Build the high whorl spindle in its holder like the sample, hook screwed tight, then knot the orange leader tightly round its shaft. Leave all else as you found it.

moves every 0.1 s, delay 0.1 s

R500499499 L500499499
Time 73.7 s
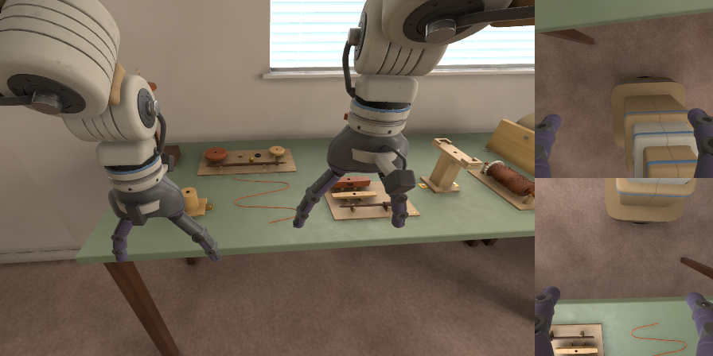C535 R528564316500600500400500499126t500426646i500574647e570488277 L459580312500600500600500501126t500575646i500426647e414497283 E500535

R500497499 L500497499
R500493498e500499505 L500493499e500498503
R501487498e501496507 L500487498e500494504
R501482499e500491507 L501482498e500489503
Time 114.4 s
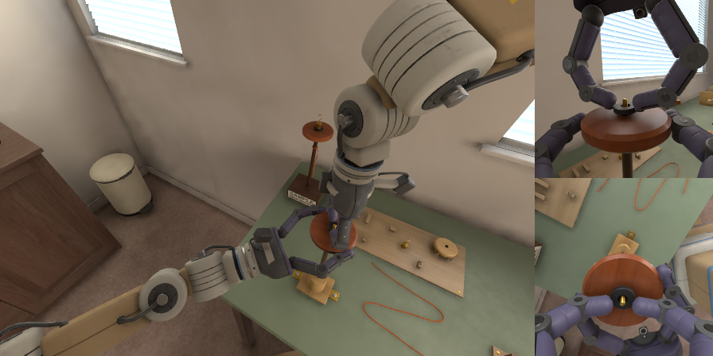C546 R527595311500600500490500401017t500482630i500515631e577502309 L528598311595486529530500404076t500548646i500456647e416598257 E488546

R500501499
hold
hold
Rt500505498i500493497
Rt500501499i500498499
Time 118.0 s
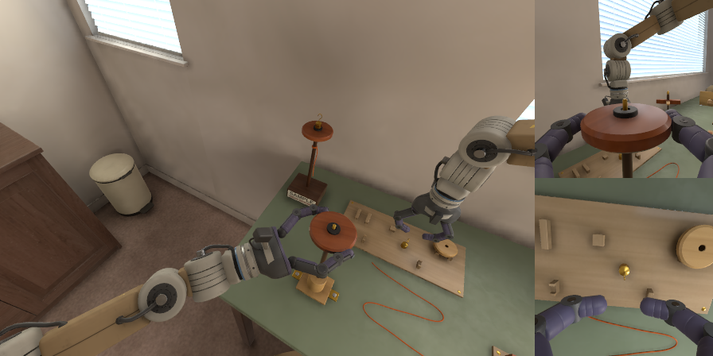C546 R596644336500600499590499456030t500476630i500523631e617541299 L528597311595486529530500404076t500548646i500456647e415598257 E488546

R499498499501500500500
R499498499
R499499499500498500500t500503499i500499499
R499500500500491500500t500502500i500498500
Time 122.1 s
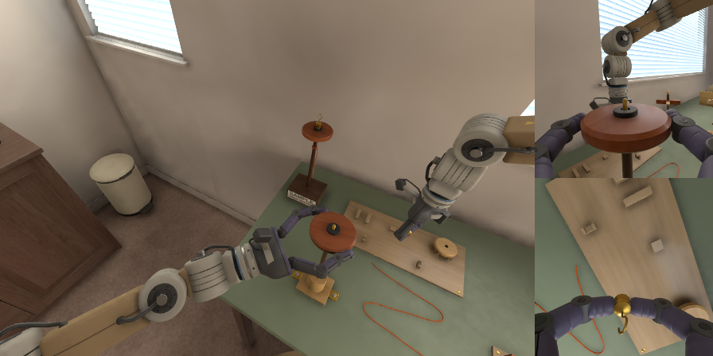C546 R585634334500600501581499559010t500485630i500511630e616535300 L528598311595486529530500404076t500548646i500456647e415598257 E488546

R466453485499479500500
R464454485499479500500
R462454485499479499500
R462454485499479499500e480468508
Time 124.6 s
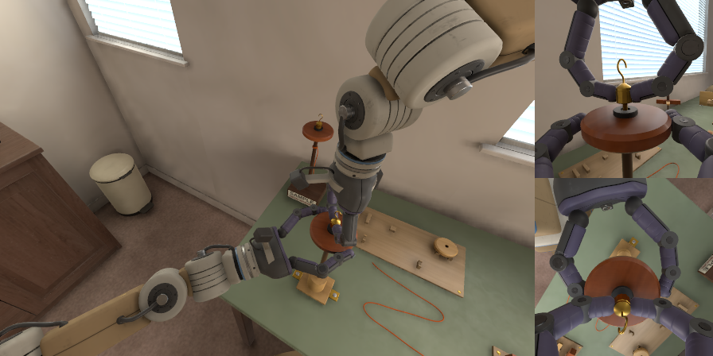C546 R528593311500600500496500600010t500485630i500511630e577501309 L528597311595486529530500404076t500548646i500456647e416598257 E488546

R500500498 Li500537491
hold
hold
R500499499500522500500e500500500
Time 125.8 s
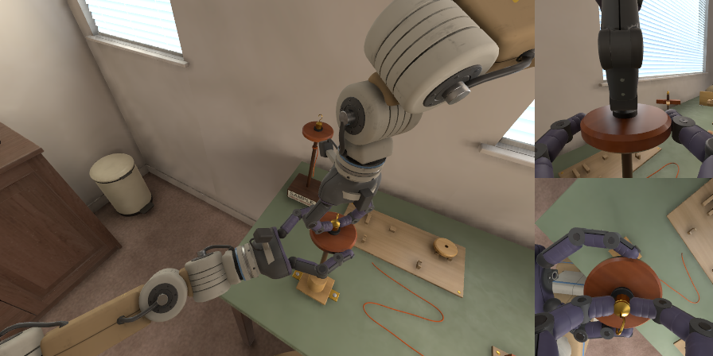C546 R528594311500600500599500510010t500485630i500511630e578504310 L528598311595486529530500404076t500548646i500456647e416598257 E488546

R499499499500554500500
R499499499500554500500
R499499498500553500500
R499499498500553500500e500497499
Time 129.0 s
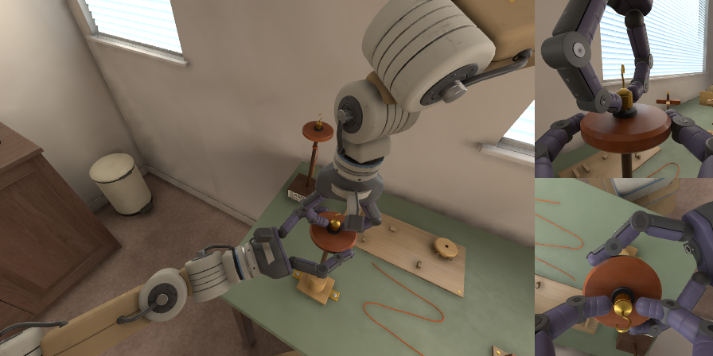C546 R528594311500600499400500500021t500481630i500518630e578504310 L528598311595486529530500404076t500548646i500456647e416598257 E488546

R500499498501446500500e498496498
R500499499501445500500
R499498499500445500500
R500498499500445500500
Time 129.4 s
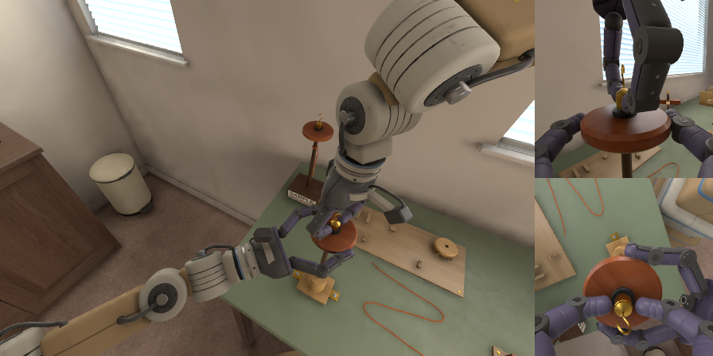C546 R528594311500600500431500428021t500481630i500518630e578503310 L528597311595486529530500404076t500548646i500456647e416598257 E488546

R500498498500446500500e498495498
R500499498500446500500
R500499498500446500500
R500499499501445500500
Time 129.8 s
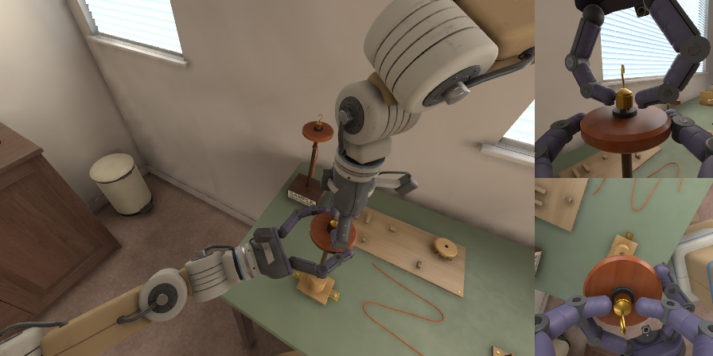C546 R528594311500600499504499400021t500481630i500518630e577502309 L528598311595486529530500404076t500548646i500456647e416598257 E488546

R500498499501445500500e499495497
R500498499500445500500
R500498499500445500500
R500499500500445501500e500497498
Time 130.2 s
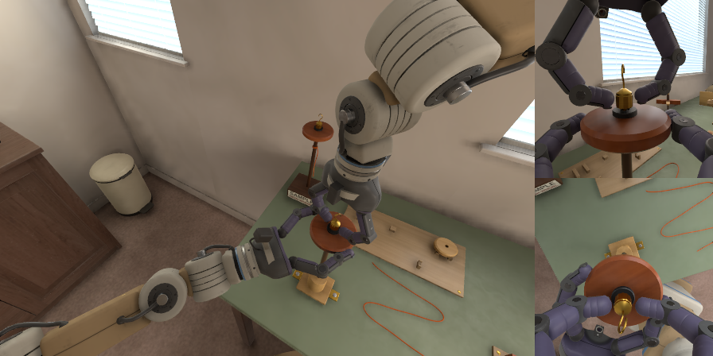C546 R528593311500600500576500435021t500481630i500518630e577500308 L528597311595486529530500404076t500548646i500456647e416598257 E488546

R500499499500446501500
R500499499500445500500
R500499499501445500500
R500498500500446500500e498496498
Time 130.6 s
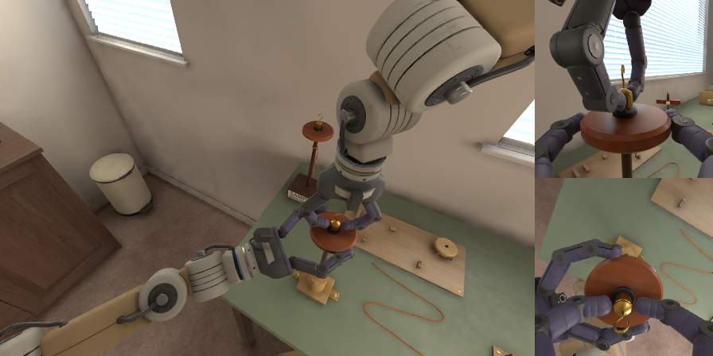C546 R528594311500600500599500510021t500481630i500518630e577499307 L528597311595486529530500404076t500548646i500456647e416598257 E488546

R500498499500445500500
R499499499500446501500
R499499499500445500500
R499499499500445500500e496495497
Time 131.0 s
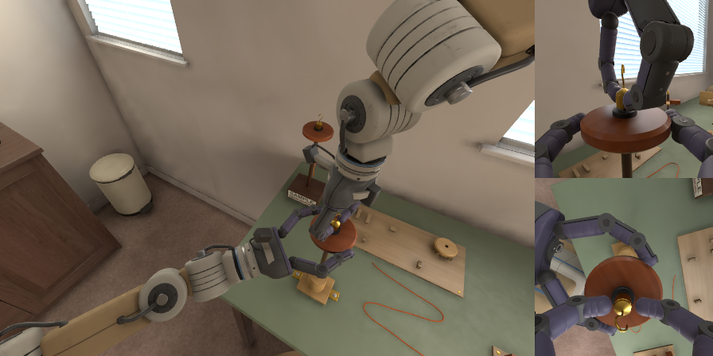C546 R528593311500600500561500579021t500481630i500518630e576498307 L528598311595486529530500404076t500548646i500456647e416598257 E488546

R499499499500445500500
R499499499500447501500t500506500i500495500
R499498499500461501500
R500498499501476500500t500505500i500495500
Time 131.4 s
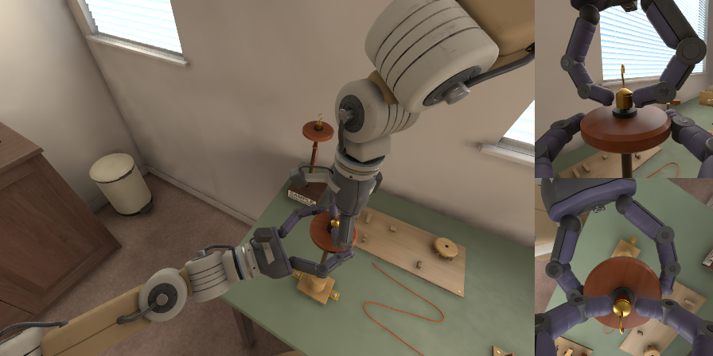C546 R528593311500600499493500600014t500484630i500515631e576496306 L528597311595486529530500404076t500548646i500456647e416598257 E488546

R500499499501489500500t500498500i500495500
Rt500500498i500497498
Rt500505496i500492495
Rt500510495i500488493
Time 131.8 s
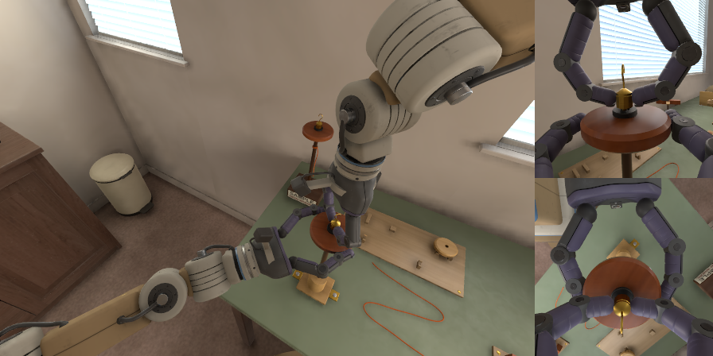C546 R528593311500600500483500599012t500484629i500513630e576496305 L528597311595486529530500404076t500548646i500456647e416598257 E488546

R500498499500504500500i500488492
R500498498500523500500t500510496i500487493
R500498498500543500500i500486493e500501501
R501498499500552500500t500509495
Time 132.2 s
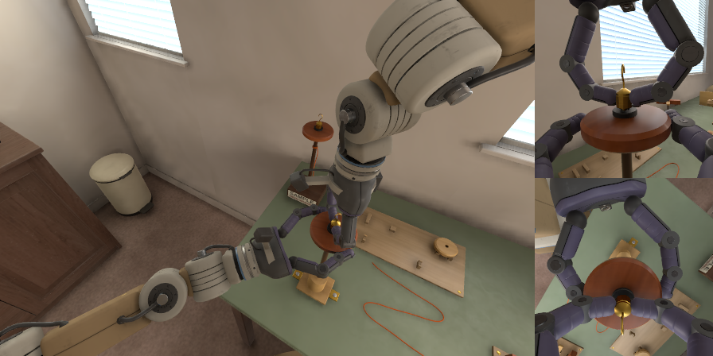C546 R528593311500600500516500599010t500486630i500513630e576496306 L528597311595486529530500404076t500548646i500456647e416598257 E488546

R501499499500554500500i500486492
R501499499500556500500
R500499498500555500500e501503502
R500499498500554500500
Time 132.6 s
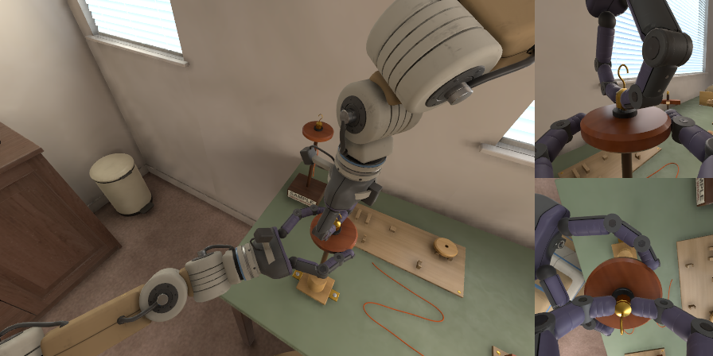C546 R528593311500600500576500564010t500486630i500513630e577498307 L528598311595486529529500404076t500548646i500456647e416598257 E488546

R500499498500555500500
R500499498500555500500e501503502
R500499498500555500500
R500499498500555500500
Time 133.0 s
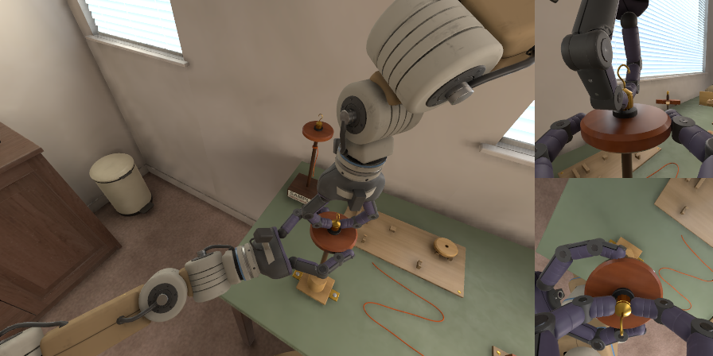C546 R528593311500600500598500478010t500486630i500513630e577499307 L528597311595486529529500404076t500548646i500456647e416598257 E488546

R499499498500554501500e501503502
R499499498500554501500
R499499498500554500500
R499498498500554500500
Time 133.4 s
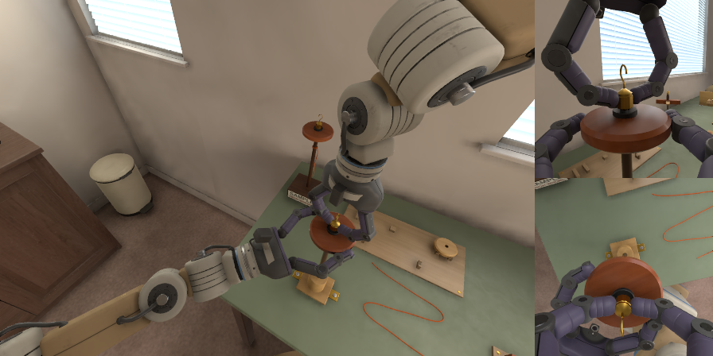C546 R528594311500600500561500420010t500486630i500513630e578500308 L528598311595486529529500404076t500548646i500456647e416598257 E488546

R499498498500555500500e500503502
R499499498500555500500
R499499499500555500500
R499498499500555500500e500502501
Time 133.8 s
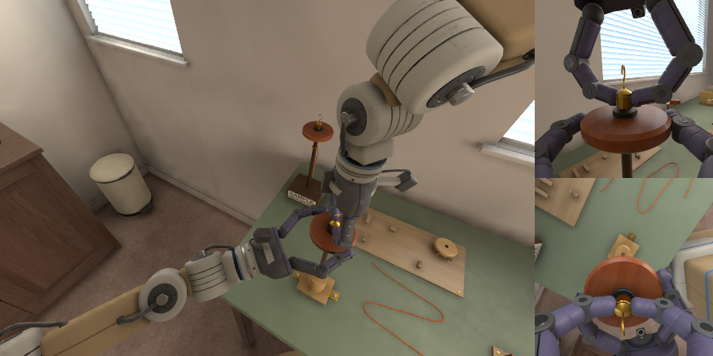C546 R528594311500600500473500404010t500486630i500513630e578502309 L528598311595486529530500404076t500548646i500456647e416598257 E488546

R499498499500554500500
R499498499500556500500
R499499499500556501500e501503502
R499499499500554500500
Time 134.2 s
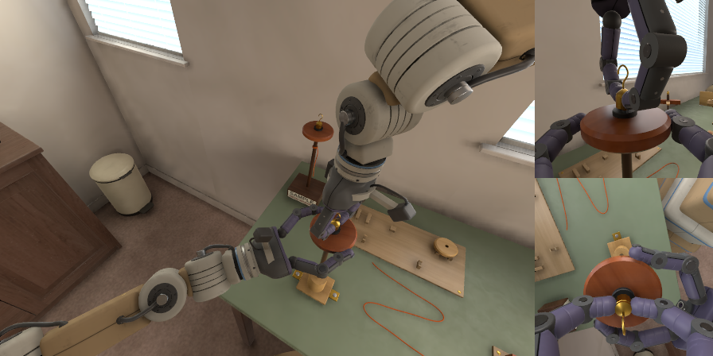C546 R528594311500600500411500454010t500486630i500513630e578503310 L528598311595486529530500404076t500548646i500456647e416598257 E488546

R500499499500553500500
R500499500500555500500
R500499500500556501500e501503501
R500499499500554501500
